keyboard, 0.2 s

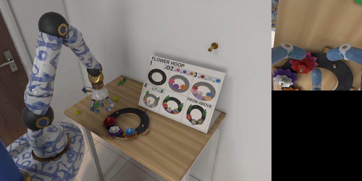R -240 718 906, -1 100 -1, 76 1 65, 38, tips 0 -28 131, 23 13 131, -23 13 130. Base. Camera 777, -5 56 83, 100 8 0

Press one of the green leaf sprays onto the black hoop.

> a26 w32 q7 z8
